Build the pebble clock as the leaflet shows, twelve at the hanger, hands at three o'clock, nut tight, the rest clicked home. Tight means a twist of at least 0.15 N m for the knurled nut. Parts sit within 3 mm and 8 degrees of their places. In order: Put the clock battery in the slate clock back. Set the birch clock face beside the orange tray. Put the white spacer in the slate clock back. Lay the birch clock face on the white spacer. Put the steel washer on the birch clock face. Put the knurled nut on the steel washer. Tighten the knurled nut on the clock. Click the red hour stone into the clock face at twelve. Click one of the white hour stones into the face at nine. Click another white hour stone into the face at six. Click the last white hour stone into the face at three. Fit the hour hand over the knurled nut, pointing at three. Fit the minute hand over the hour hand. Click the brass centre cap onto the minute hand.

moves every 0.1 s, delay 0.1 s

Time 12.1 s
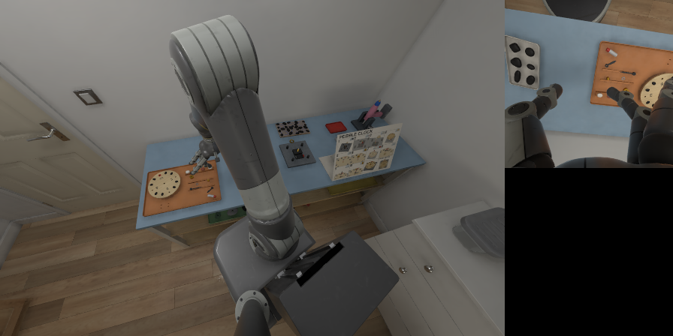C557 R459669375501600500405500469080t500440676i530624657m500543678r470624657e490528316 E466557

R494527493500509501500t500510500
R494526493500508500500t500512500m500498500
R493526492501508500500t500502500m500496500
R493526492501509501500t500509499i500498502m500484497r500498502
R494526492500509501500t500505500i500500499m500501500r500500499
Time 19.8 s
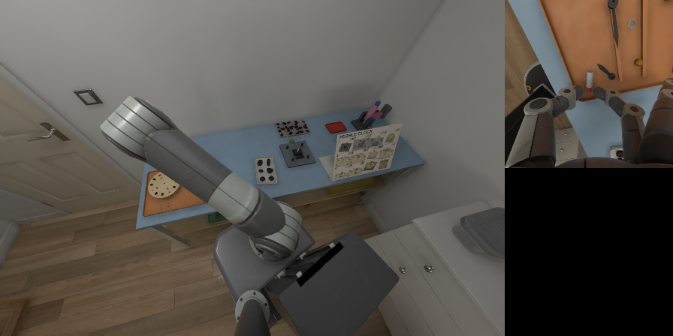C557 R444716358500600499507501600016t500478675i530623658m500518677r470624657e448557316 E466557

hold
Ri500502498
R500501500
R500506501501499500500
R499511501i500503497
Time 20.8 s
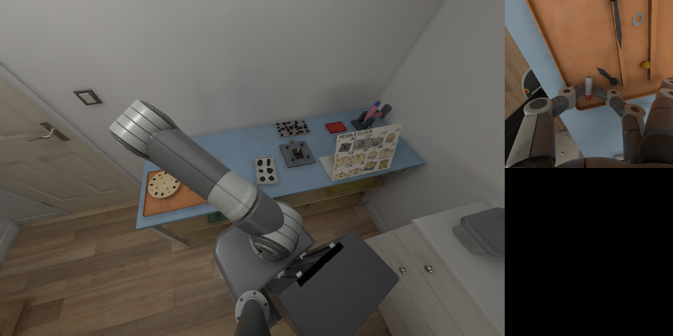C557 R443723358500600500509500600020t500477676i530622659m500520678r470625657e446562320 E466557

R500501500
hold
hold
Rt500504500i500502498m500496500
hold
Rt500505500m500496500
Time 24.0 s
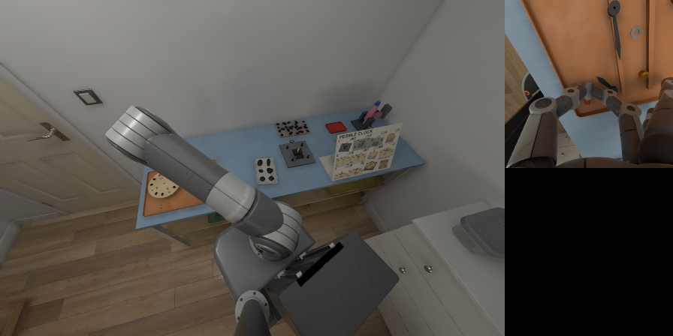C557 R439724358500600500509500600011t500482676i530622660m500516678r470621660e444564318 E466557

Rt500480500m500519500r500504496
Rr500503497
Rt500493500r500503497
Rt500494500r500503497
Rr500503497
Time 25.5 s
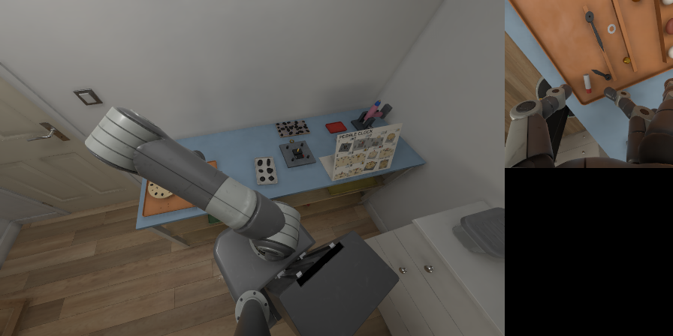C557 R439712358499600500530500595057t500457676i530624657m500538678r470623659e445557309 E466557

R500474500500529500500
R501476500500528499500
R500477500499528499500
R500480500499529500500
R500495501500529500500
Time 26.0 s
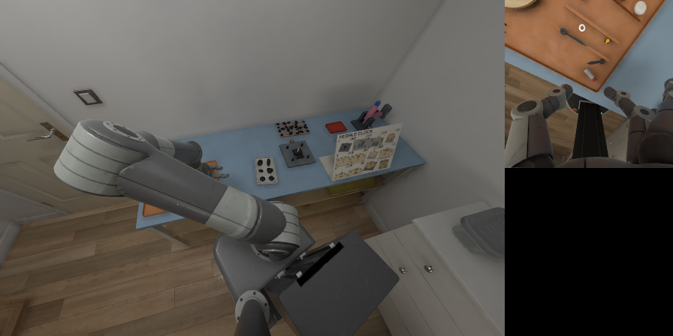C557 R439696358500600500580500560056t500459676i530624657m500538678r470622659e445552295 E466557

R500512500500528500500
R500523500500528499500e480526496
R500527500500528500500e479529497
R500528500500525500500
R501528500500521500500
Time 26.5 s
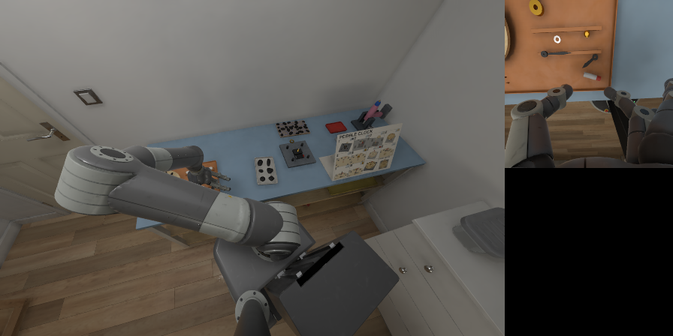C557 R439704358500600500599500513056t500459676i530624657m500538678r470623659e438562290 E466557

R500523500501513500500
R500516500501506500500
R501508500
hold
R500500500
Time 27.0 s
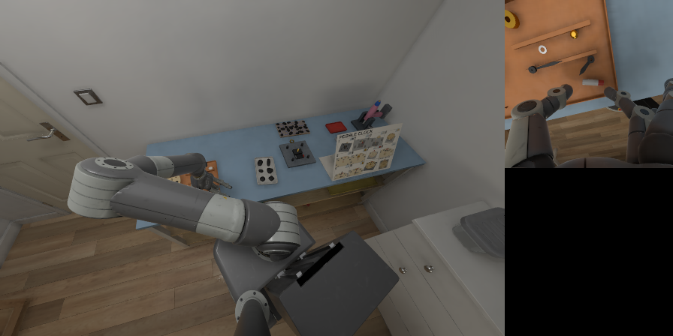C557 R439714358500600500600500491056t500459676i530624657m500538678r470623659e432572292 E466557

hold
R501501500
R503504499
R506508498499501499500
R506512498499501498500
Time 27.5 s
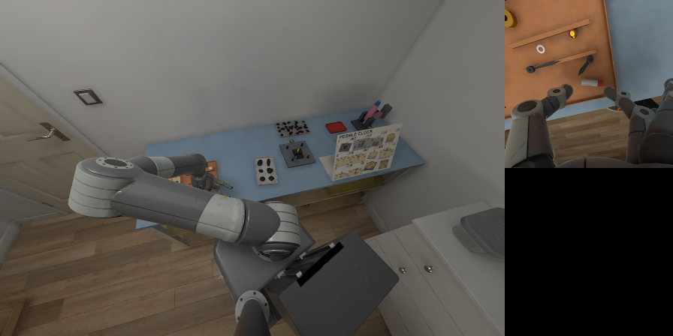C557 R440716357501600500600499491056t500459676i530624657m500538678r470623659e432572292 E466557

R504514498500501498500
R502512499
R501510499
R500508500
R500506501
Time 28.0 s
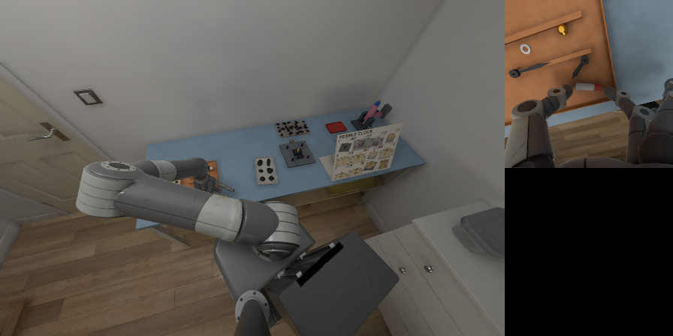C557 R442722357503600500599497489056t500459676i530624657m500538678r470623659e430578294 E466557

R500503500
R500501500
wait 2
Rt500508500m500491500r500502498
Rt500512500m500488500
Rt500512500m500494499
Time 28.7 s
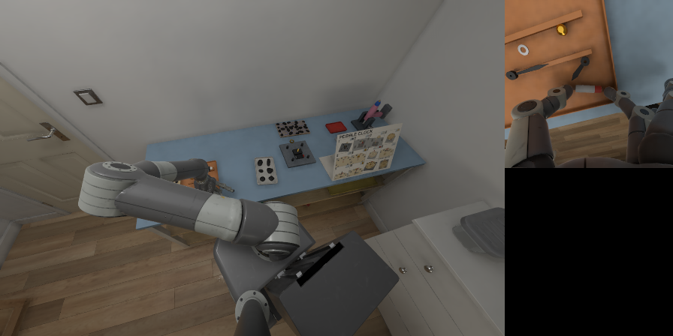C557 R442724357503600500599497489055t500459676i530624657m500538678r470623659e429579294 E466557

Rt500501500
Rt500501499i500499501m500493498r500502498
Rt500502498i500495504m500488497r500499501
Ri500493506r500497503
Rt500505499i500493506m500492498r500496503
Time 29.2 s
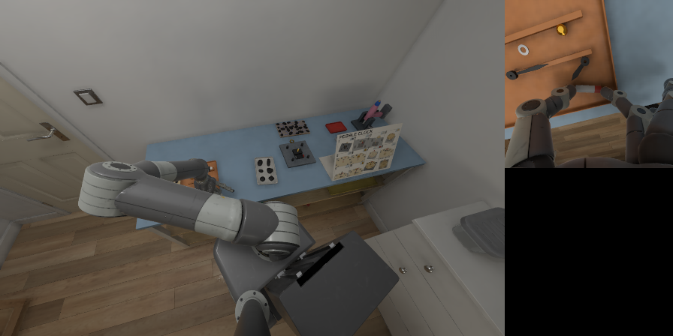C557 R442724357503600500599497489042t500465676i530623658m500531678r470620661e429579294 E466557

Ri500493505r500496503
R500499500i500492506r500496503
R500497500i500492505r500495504
R500495500i500494504
R500493500t500505499i500495503r500498501
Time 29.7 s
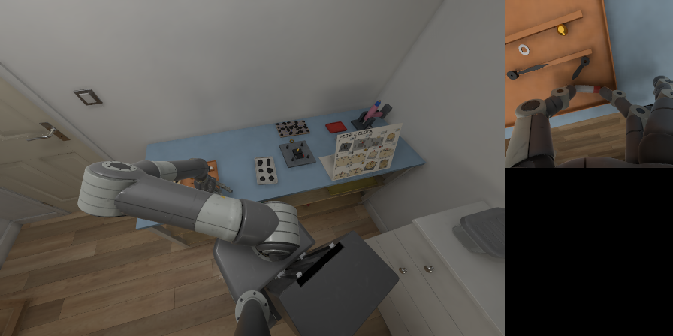C557 R442723357503600500599497489041t500465676i530612666m500529678r470615665e429578294 E466557

R500491500m500494499r500501499
R501489500t500504499i500497502m500495499r500501499
R501488500t500505499i500496503m500494499r500496503
R500491500t500498501i500518487m500504502r500512490
Rt500501501i500517488m500501501r500511491
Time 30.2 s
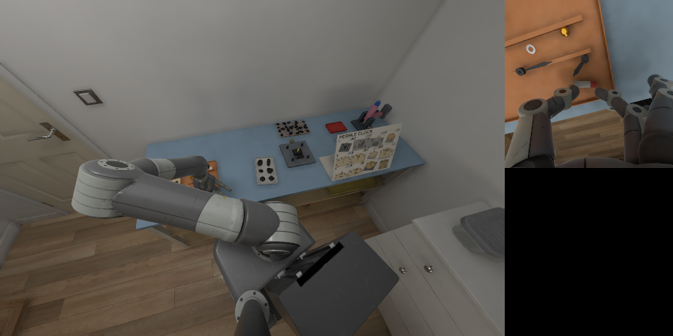C557 R442718357503600500599497489025t500472674i530605671m500520676r470612667e431574292 E466557

Ri500515488m500506502
R500500500t500499501i500506495m500506501r500505496
R500495500t500489501m500514501
R501489500t500487500m500514500
R501491501500500499500t500490500m500510500
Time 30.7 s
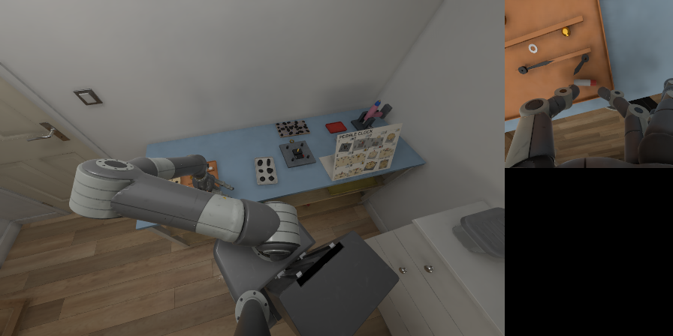C557 R442716357503600500599497489036t500469676i530624657m500528678r470625657e432573292 E466557

R500499501
hold
hold
R501500500
hold
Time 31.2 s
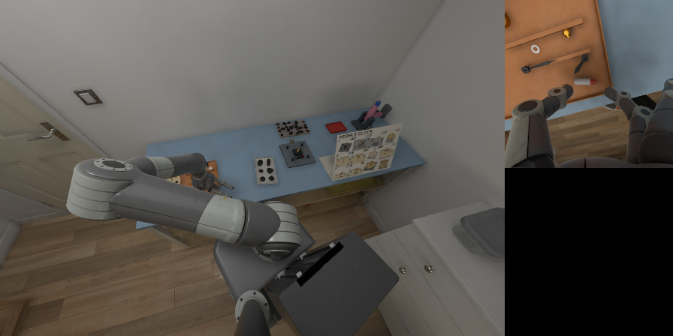C557 R442714357504600500599496489055t500460676i530624657m500538678r470625657e432572291 E466557

hold
R499504500500500501500
R498508500500499502500
R497512501500499502500
R497514501500499502500
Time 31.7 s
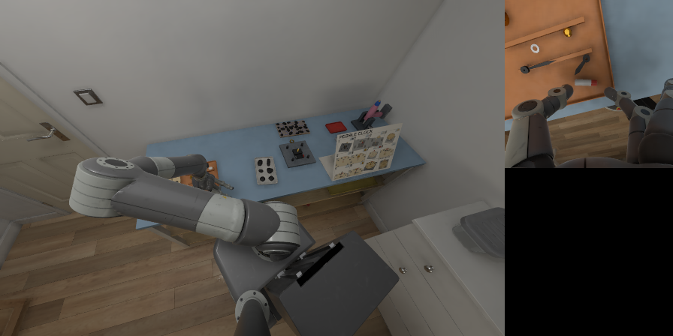C557 R441717357502600500600498490055t500460676i530624657m500538678r470625657e432573292 E466557

R498514500
R500511500500500501500
R501509500
R500507500
R500504500
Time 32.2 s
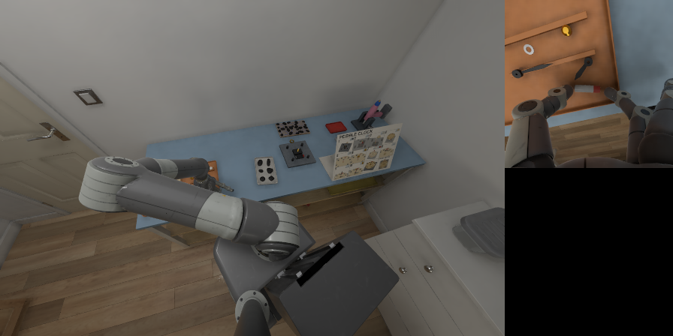C557 R441723357500600500600500491055t500460676i530624657m500538678r470625657e430577296 E466557

R500501500
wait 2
Rt500506500m500494500
Rt500512500m500488500
Rt500508500m500493500
Rt500503499i500498501m500496499r500499501
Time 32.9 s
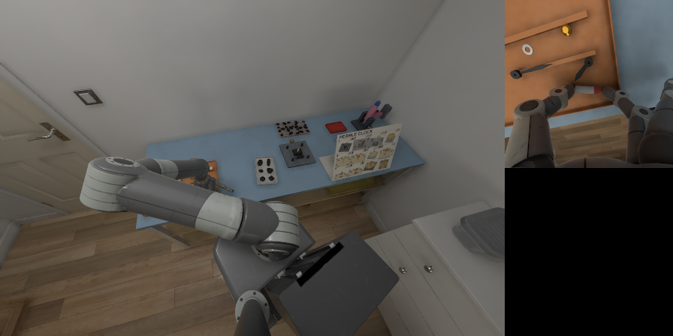C557 R441724357500600500600500491046t500464676i530624657m500533678r470625657e430578296 E466557

Rt500504498i500494505m500492497r500495504
Rt500505498i500493506m500490497r500492507
Rt500507498i500492506m500489497r500493506
Ri500492506m500490498r500492506
Ri500492506r500491506
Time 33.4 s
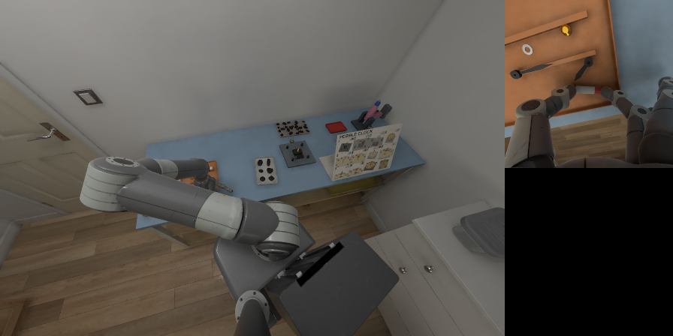C557 R441724357500600500600500491043t500465676i530619662m500531678r470619662e430578296 E466557

R500499500i500492505r500493505
R500497500i500492505r500492505
R500495500i500492505r500492505
R500493500i500492505
R500491500i500492504r500495503
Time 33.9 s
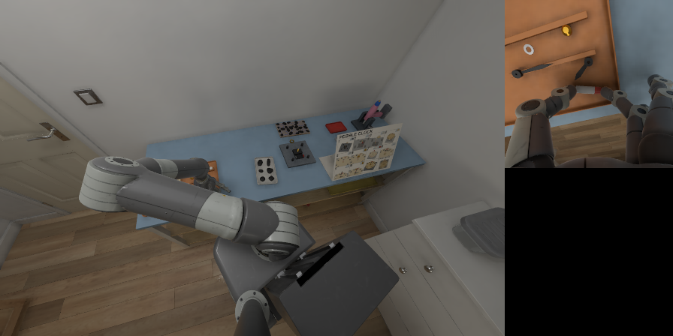C557 R441723357500600500600500491043t500466676i530605671m500531678r470606671e430577296 E466557

R500490500
R500489500
R500489500i500497501r500498501
R501491500
R501493500
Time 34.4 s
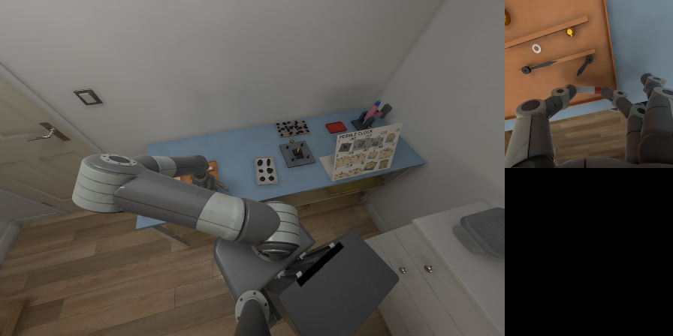C557 R441717357500600500600500491043t500466676i530596676m500531678r470601674e432572294 E466557

hold
hold
hold
R508496505
R518491509
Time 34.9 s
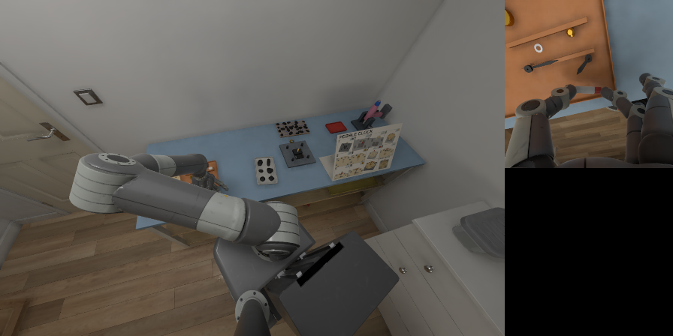C557 R441716357500600500600500491043t500466676i530595676m500531678r470600675e433571294 E466557

R528489514500499500500
R536488518500498500500e510490522
R540487521500498500500e512490526
R543488521500498500500e514489529
R545488522500497500500e516490531
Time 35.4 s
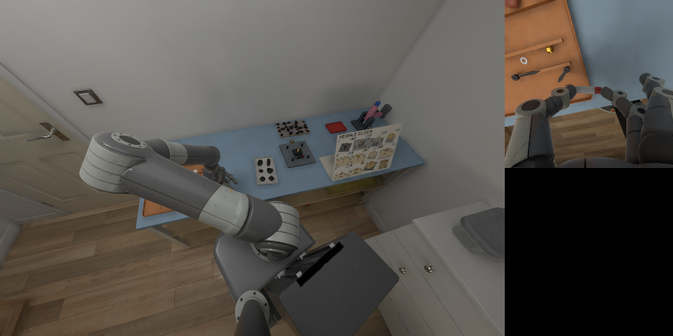C557 R457710366500600500600500493043t500466676i530595676m500531678r470600675e438566304 E466557

R546489523500497499500
R545492523500497499500
R545494522500497500500
R546496523500497500500
R546497523500497499500
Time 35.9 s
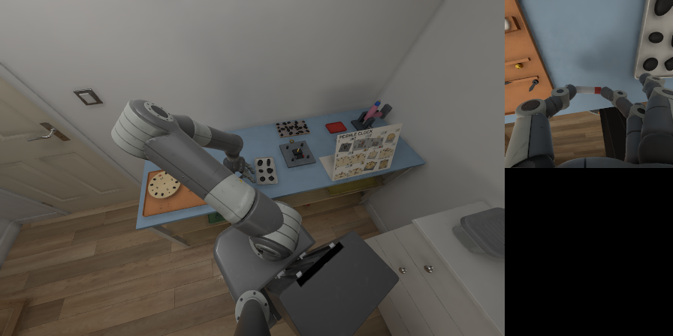C557 R482705378500600500600500499043t500466676i530595676m500531678r470600675e448561323 E466557

R545499523500497499500
R545500523500496500500e523506533
R546500523500496500500e524507532
R546500523500497500500e526507531
R546499523500497499500e527507529
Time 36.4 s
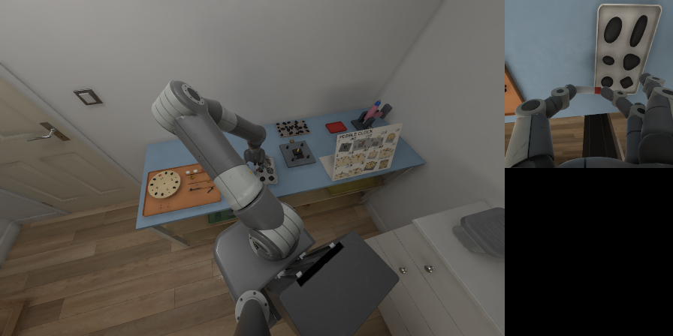C557 R505704390500600500600500506043t500466676i530595676m500531678r470600675e461563342 E466557

R546500523500496499500e528508528
R545500523501496500500e529509526
R546500522501497500500
R546500522500497500500
R545501523500497500500
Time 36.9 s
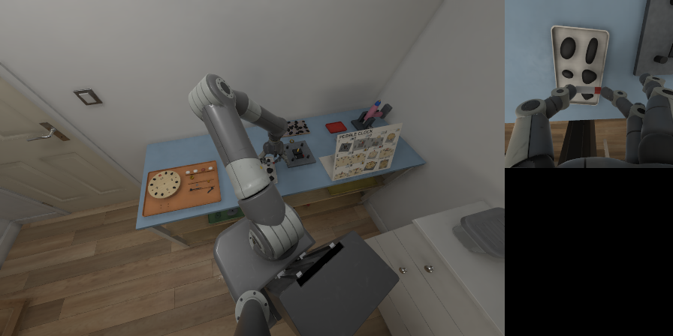C557 R533704404500600499599500514043t500466676i530595676m500531678r470600675e477568358 E466557

R545503523501497499500
R545503523501497499500
R545504522501497500500
R545505522501497500500e534519517
R543506521e531522515
